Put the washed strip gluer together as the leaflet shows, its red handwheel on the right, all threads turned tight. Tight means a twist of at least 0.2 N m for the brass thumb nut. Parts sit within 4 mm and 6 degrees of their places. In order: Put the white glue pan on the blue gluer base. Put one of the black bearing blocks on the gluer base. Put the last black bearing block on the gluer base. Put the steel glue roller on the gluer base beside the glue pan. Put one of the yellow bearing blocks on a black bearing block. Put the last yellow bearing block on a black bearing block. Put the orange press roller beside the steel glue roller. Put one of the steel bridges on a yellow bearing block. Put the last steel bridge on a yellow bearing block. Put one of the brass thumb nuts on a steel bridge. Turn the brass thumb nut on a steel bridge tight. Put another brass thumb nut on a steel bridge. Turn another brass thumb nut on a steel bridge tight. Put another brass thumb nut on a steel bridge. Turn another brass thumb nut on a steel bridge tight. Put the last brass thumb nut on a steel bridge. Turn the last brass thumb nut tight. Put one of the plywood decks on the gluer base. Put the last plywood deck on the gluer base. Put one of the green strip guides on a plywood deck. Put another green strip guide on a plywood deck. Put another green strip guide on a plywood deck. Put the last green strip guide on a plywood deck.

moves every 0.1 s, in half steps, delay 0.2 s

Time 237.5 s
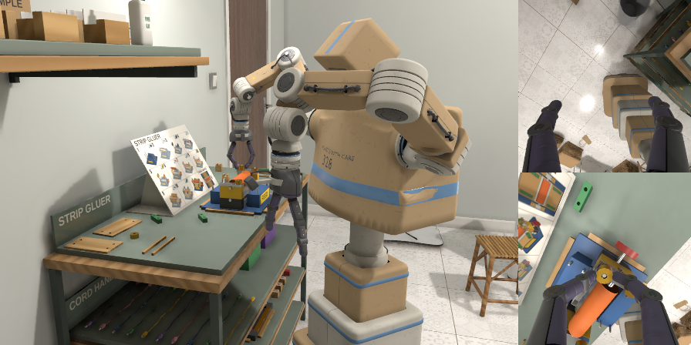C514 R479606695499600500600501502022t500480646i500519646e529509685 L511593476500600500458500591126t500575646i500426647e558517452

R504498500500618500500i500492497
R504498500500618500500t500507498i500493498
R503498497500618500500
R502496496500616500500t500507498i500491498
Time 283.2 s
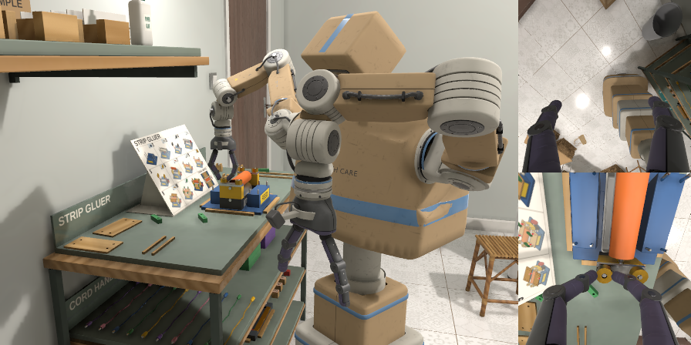C514 R465605649500600500588500453020t500481646i500518646e515511642 L519593427500600500440500580126t500575646i500426647e570517414

R502498501500624500500t500504499
R502498501500624500500t500503499i500493498
R503498499500626500500i500494498
R503498499500624500500t500502499i500495498
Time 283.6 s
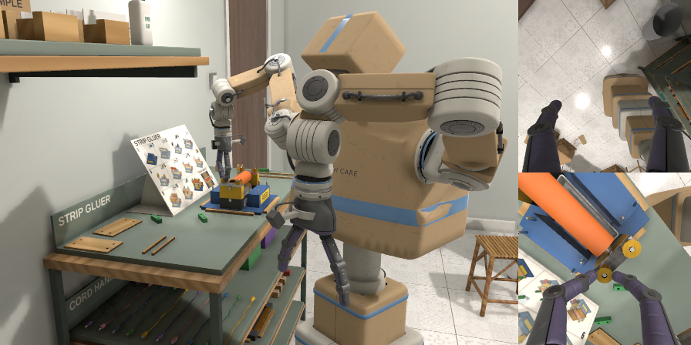C514 R465605649500600500519500402021t500481646i500518647e516515644 L519593427500600500440500580126t500575646i500426647e570517414

R502498501500622500500
R502498501500624500500t500503499i500494498
R502498501500624500500t500506498i500490497e495504502
R502498501500624500500t500508497i500486495
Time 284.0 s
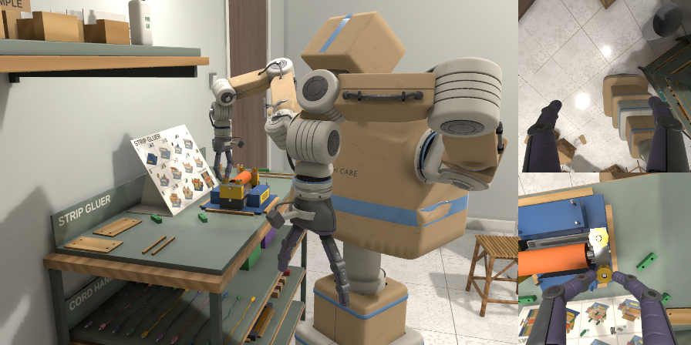C514 R465605649500600500436500423022t500480646i500518646e517518646 L519593428500600500440500580126t500575646i500426647e570517414

R502498501500624500500
R502498501500624500500e496498498
R503498499500624500500i500488496
R504498500500624500500
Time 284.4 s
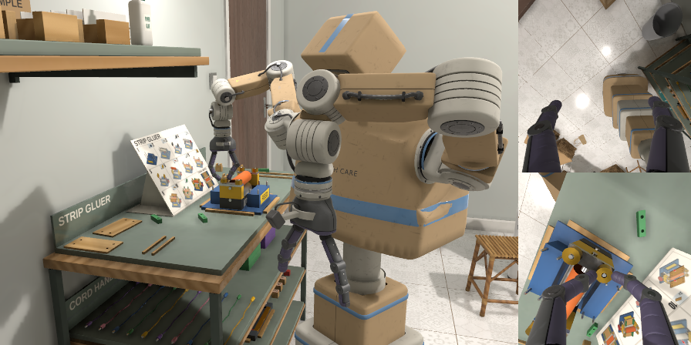C514 R465605649500600500400500502020t500480645i500517646e517518647 L519593427500600500440500580126t500575646i500426647e570517414

R504498500499614502500t500506498i500491497
R503496499499574502500t500502499i500497499
R503496499500522500500t500499500i500501500
R503496499500460500500t500497500i500503500
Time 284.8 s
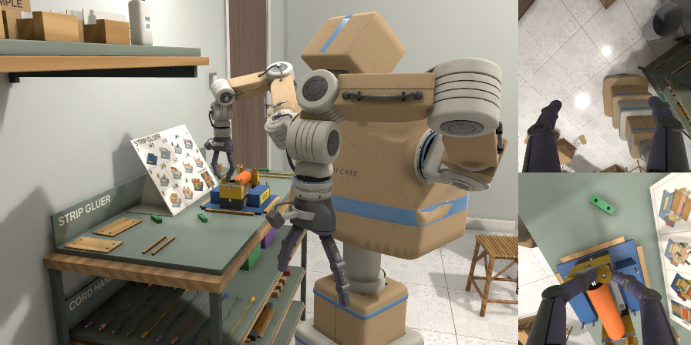C514 R465605650500600500434500575020t500481645i500517646e517520648 L519593428500600500440500580126t500575646i500426647e570517414

R503496499500412500500t500496500i500503500
R503496499500388500500t500497500
R503496499500384500500t500499500
R503496499500384500500i500502500
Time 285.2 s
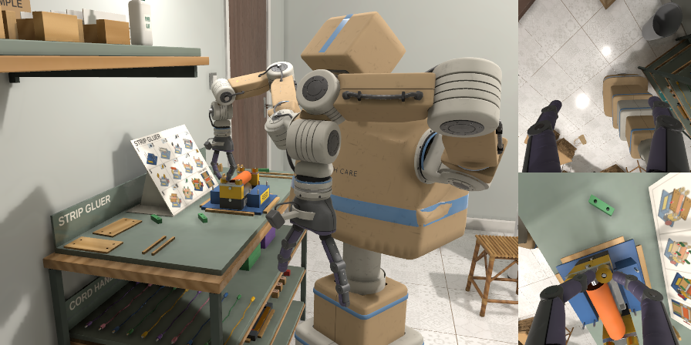C514 R465605649500600500411500546027t500477645i500520646e517518646 L519593427500600500440500580126t500575646i500426647e570517414

R503498499499384502500i500502500
R503498499499386502500i500502500
R504496502500384500500t500499500i500502500
R504496502500384500500
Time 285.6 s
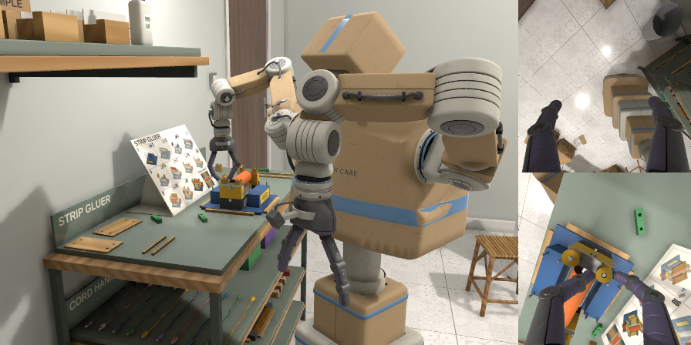C514 R465605649500600500406500465029t500476645i500522646e516515644 L519593427500600500440500580126t500575646i500426647e570517414

R503498499500384500500
R503498499499386502500
R503496499499386502500
R504496500500384500500
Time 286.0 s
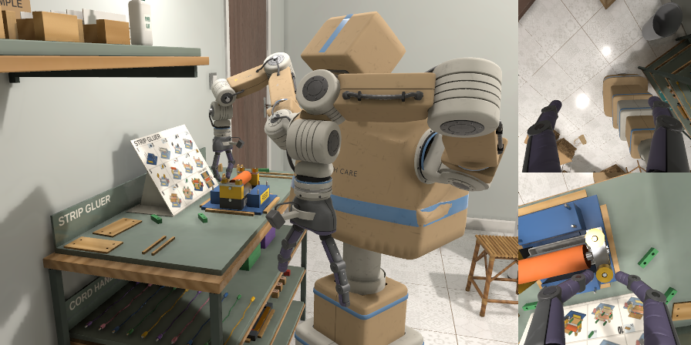C514 R465605649500600500463500407032t500476645i500524646e515511642 L519593427500600500440500580126t500575646i500426647e570517414

R504496500502382501500
R503496499500382500500
R503496499499382502500
R504498502499384502500
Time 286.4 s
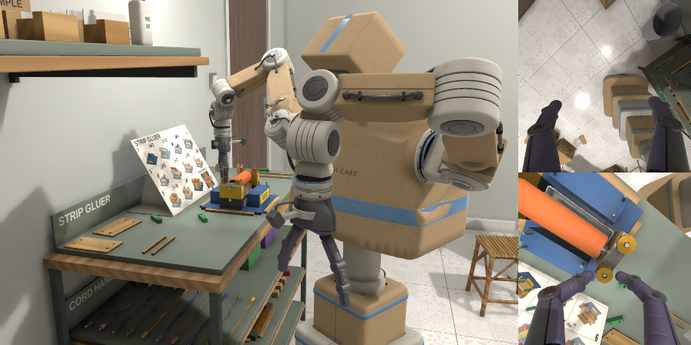C514 R465605649500600500544500410032t500476645i500524646e514508639 L519593427500600500440500580126t500575646i500426647e570517414

R504498500500384500500
R503496499500386500500
R503496499499384502500
R502498501499382502500
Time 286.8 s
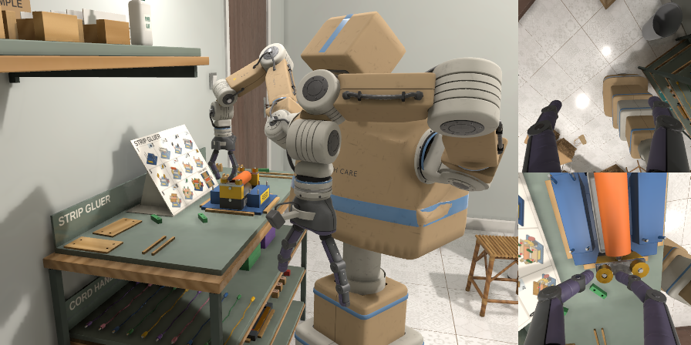C514 R465605649501600500596499472032t500476645i500524646e512504636 L519593428500600500440500580126t500575646i500426647e570517414

R504498502499384502500
R504496502500384500500e494494493
R503496499500386500500
R502496501499382502500e500500500
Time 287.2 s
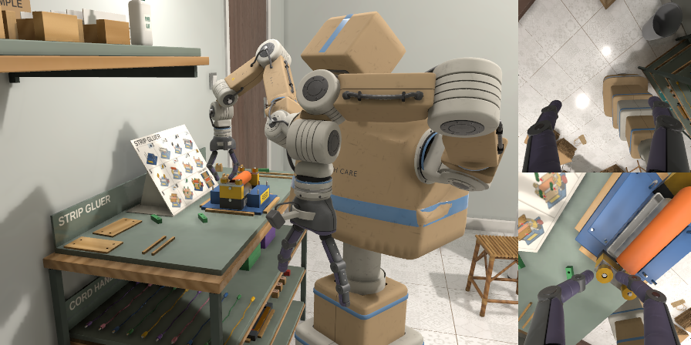C514 R465605650500600500585500553032t500476645i500524646e510502634 L519593427500600500440500580126t500575646i500426647e570517414

R502496501499382502500e501502503
R502498501499382502500e501502503
R503498499500390500500t500504500i500496500e496500500
R503498499500430500500
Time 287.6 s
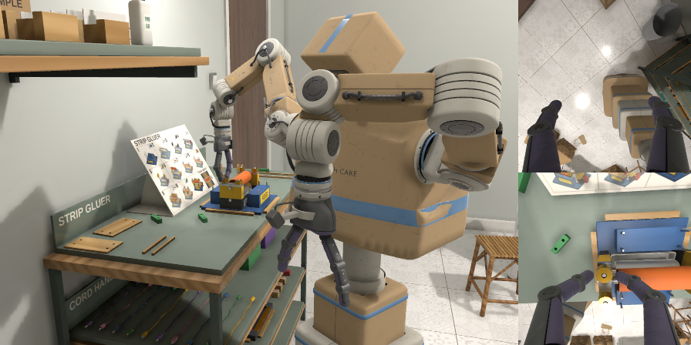C514 R465605650500600500517500599032t500476645i500524646e510502634 L519593428500600500440500580126t500575646i500426647e570517414

R503500499500472500500i500496500
Ri500496499
Rt500510497i500484494
Rt500519492i500472487
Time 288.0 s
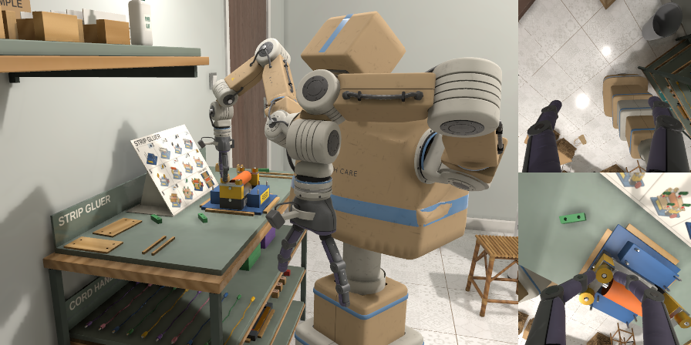C514 R465605649500600500475500597025t500479646i500520646e510502634 L519593427500600500440500580126t500575646i500426647e570517414

Rt500521491i500471486
R503496499500508500500t500520492i500472487
R503496499500546500500t500518492i500474488
R504496502502588501500t500518493
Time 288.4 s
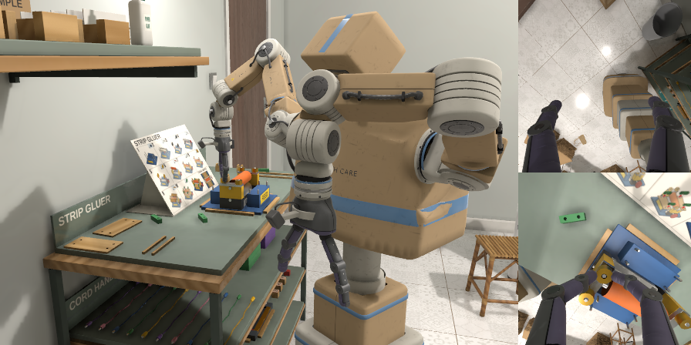C514 R465606649500600500476500597020t500481645i500517645e510502634 L519593428500600500440500580126t500575646i500426647e570517414

R504496502502610501500t500517493i500475489
R504496500500616500500
R503496499500618500500t500516494i500476490
R503498499500616500500i500477490
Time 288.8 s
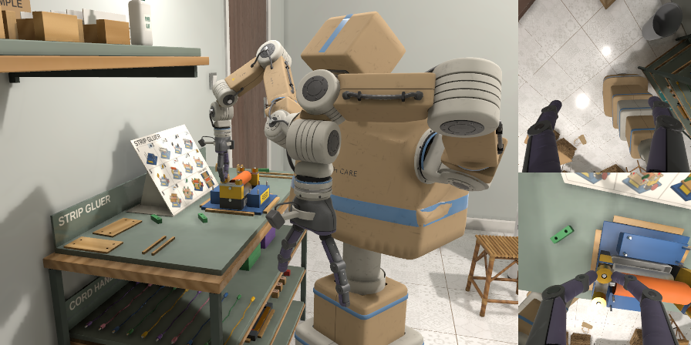C514 R465606650500600500538500593020t500481645i500517645e512504636 L519593427500600500440500580126t500575646i500426647e570517414

R503498499500616500500t500515494i500478491
R503496499500616500500t500514494i500479491e508520517
R503496499501616498500t500513495i500480492
R503498499501616498500i500481492
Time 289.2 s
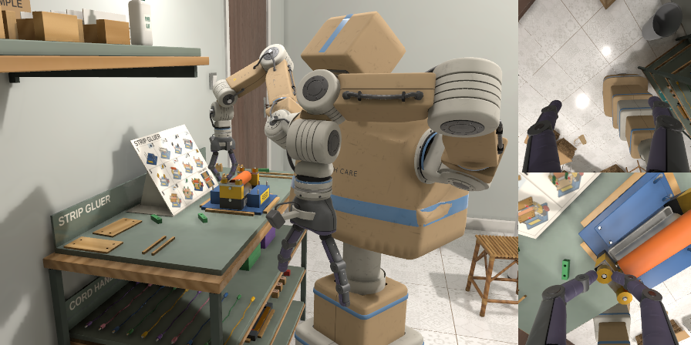C514 R465606649500600499594500534020t500481645i500518646e514508639 L519593427500600500440500580126t500575646i500426647e570517414

R503498499500616500500
R503496499502618501500i500482493
R503496499500614500500
R503498499500616500500
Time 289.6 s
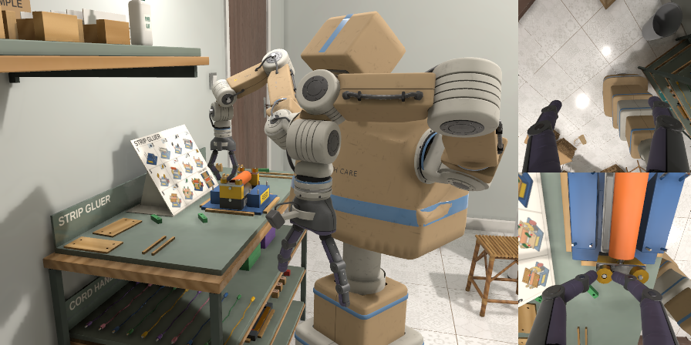C514 R465606649500600500588500453020t500481645i500518646e515511642 L519593427500600500440500580126t500575646i500426647e570517414

R502498501500616500500t500512496
R502496501500616500500
R502498501500618500500
R503498499500618500500
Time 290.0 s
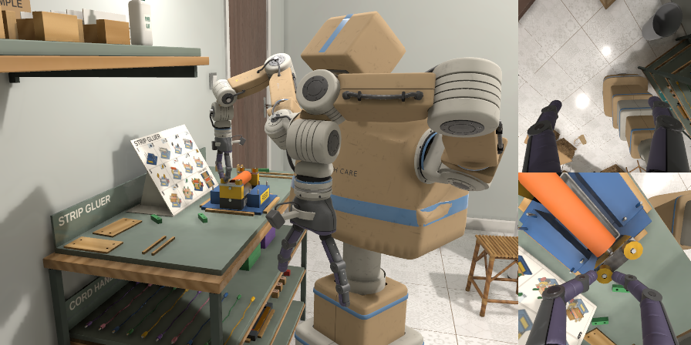C514 R465606649500600500525500403020t500481645i500518646e516514644 L519593427500600500440500580126t500575646i500426647e570517414

R502498501498616499500t500511496i500484494e499522513
R502498501498618499500t500510496i500485494
R502498501500614500500i500485495
R502498501500614500500t500509497i500486495e496498498
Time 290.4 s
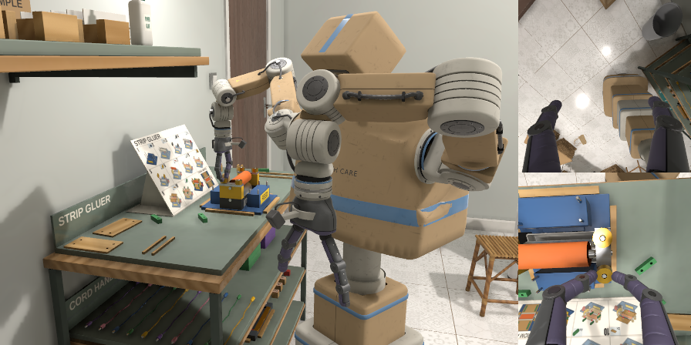C514 R465606649500600499444499417020t500481645i500518646e517518647 L519593427500600500440500580126t500575646i500426647e570517414

R502498501500614500500
R502498501500618500500i500485495
R502498501500616500500e496498498
R502498501500616500500
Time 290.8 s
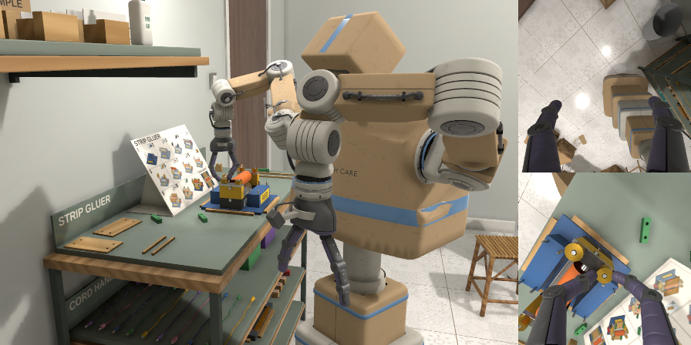C514 R465606649500600500401500485021t500481645i500518646e517519647 L519593427500600500440500580126t500575646i500426647e570517414

R502498501500616500500i500487495
R502498501500610500500t500507498i500490497
R504496500500570500500t500502499i500497499
R503496499500520500500t500499500i500501500
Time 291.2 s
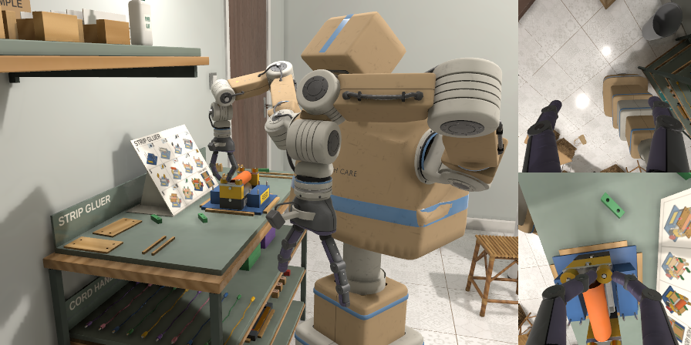C514 R465606649500600500422500563021t500480646i500518646e517520647 L519593427500600500440500580126t500575646i500426647e570517414

R503496499500458500500t500497500i500503500
R503496499500410500500t500497500i500503500
R503496499499388502500
R504496500499386502500i500502500
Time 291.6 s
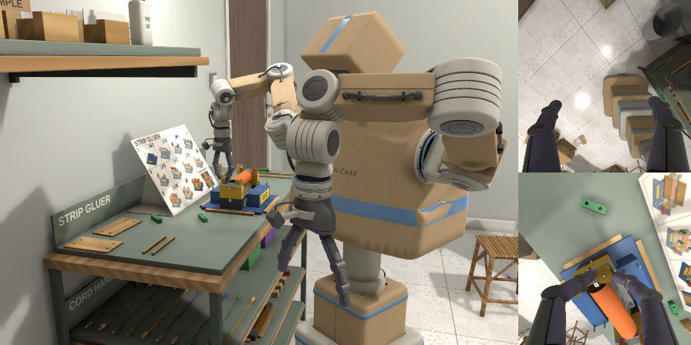C514 R465606649500600500422500563026t500478646i500520646e516519647 L519593428500600500440500580126t500575646i500426647e570517414

R504496500500384500500i500502500
R503496499500382500500t500499500i500502500
R501498498499384502500i500502500
R503498499499384502500
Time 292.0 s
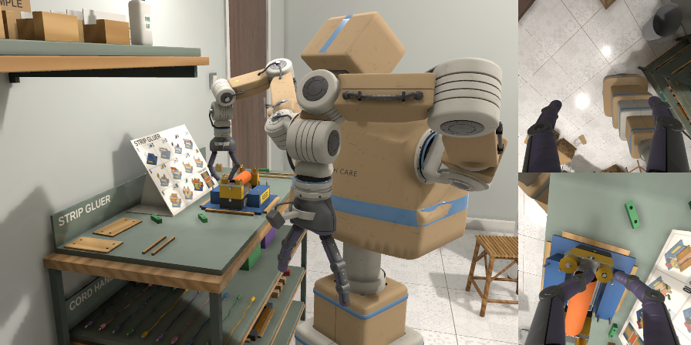C514 R465605649500600500401500485029t500476646i500522646e516516645 L519593428500600500440500580126t500575646i500426647e570517414

R504496500502382501500
R504496500502384501500
R503496499500384500500
R503498499500382500500
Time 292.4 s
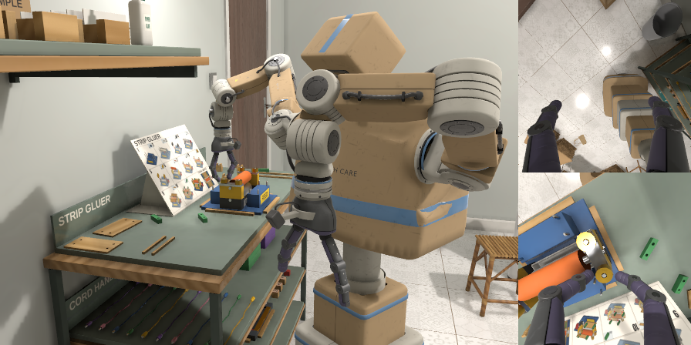C514 R465605649500600500445500417032t500476646i500524646e515512643 L519593428500600500440500580126t500575646i500426647e570517414

R502498501500384500500
R504496500500384500500
R504496500499384502500
R504496500499382502500
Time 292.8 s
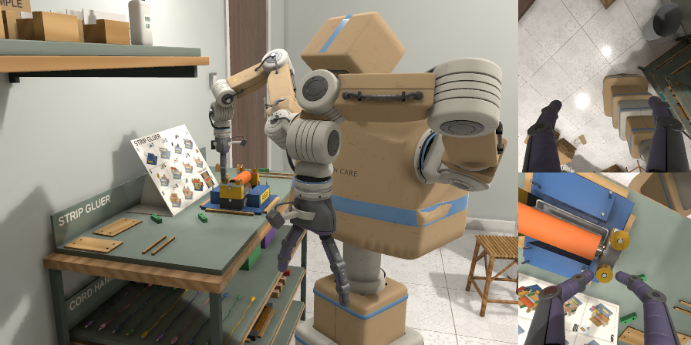C514 R465606649500600500525500403032t500476646i500524646e514509640 L519593427500600500440500580126t500575646i500426647e570517414

R504498502500382500500
R502498501500384500500
R503496499500384500500
R503496499499386502500
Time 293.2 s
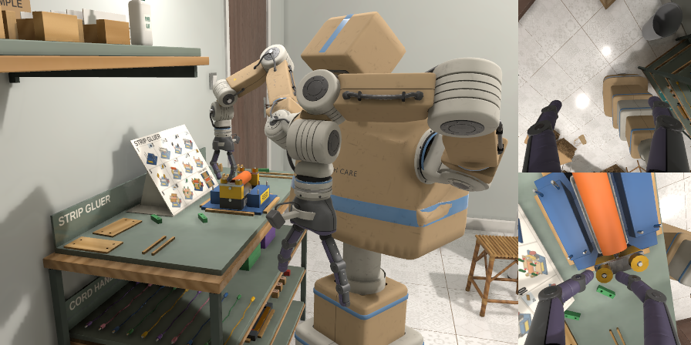C514 R465606649500600500589500455032t500476646i500524646e512505637 L519593427500600500440500580126t500575646i500426647e570517414

R503496499499382502500
R502496501499384502500
R502496501500386500500
R502498501500386500500e495496496
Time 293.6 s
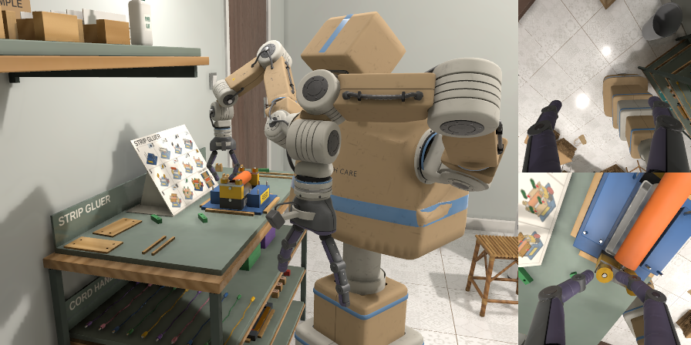C514 R465605649500600500593500536032t500476646i500524646e510502634 L519593427500600500440500580126t500575646i500426647e570517414

R502498501499382502500e501502503
R504498502499382502500e501502503
R504496500500384500500e498500499
R503496499500392500500t500505500i500496500
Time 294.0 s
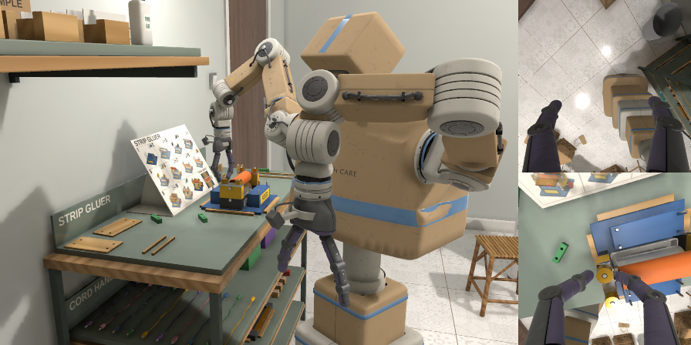C514 R465606650500600500536500593032t500476646i500524646e510502634 L519593428500600500440500580126t500575646i500426647e570517414

R501498498500432500500e497500501
R502500501500472500500i500496500
Rt500502499i500496499
Rt500509496i500487495
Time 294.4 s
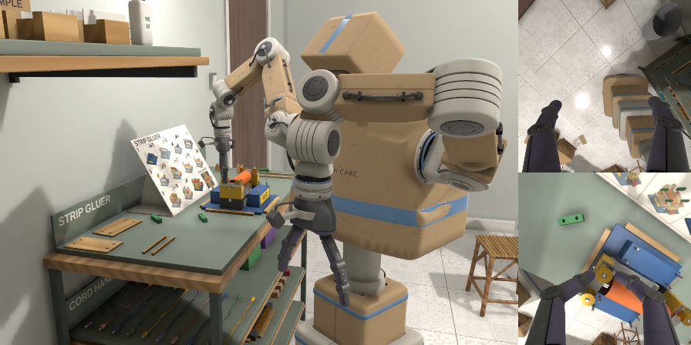C514 R465606649500600500475500597025t500479646i500521646e509502634 L519593427500600500440500580126t500575646i500426647e570517414

Rt500510496i500486495
Rt500508498i500490497
R503496499499508502500t500508498i500490497
R503496499500548500500
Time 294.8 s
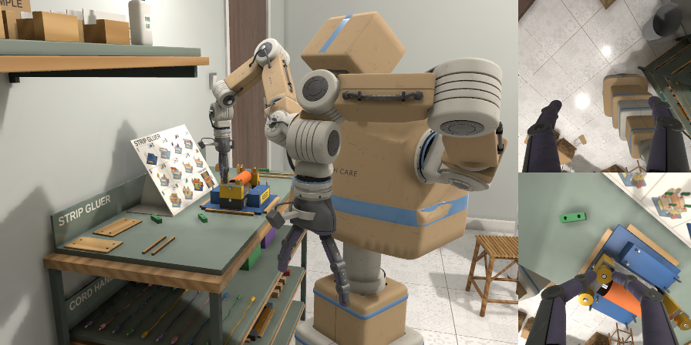C514 R465606650500600500475500597021t500480645i500518645e509502634 L519593427500600500440500580126t500575646i500426647e570517414

R504498500500590500500t500509497i500488496
R504498500502612501500i500489496
R504498500502614501500t500510497i500487496
R503498499500618500500t500511496i500485495
